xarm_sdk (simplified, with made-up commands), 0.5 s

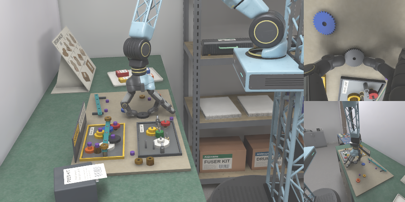R 565 123 23, -4 -1 -100, -97 -26 4, 41, tips 0 -34 158, 30 119 162, 0 30 161, -30 120 161. Base. Camera 407 1512 639, 8 -92 -37, -100 -7 -3
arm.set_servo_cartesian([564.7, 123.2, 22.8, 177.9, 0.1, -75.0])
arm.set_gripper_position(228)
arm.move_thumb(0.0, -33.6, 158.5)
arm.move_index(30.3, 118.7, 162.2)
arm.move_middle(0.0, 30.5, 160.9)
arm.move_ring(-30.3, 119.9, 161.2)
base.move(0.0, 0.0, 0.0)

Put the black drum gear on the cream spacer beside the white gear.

arm.set_servo_cartesian([558.2, 135.3, 43.8, 178.0, 0.6, -75.5])
arm.set_gripper_position(145)
arm.move_thumb(0.0, -30.8, 157.2)
arm.move_index(30.3, 117.1, 163.1)
arm.move_middle(0.0, 26.4, 158.8)
arm.move_ring(-30.3, 116.4, 163.8)
base.move(0.1, 0.0, 0.0)
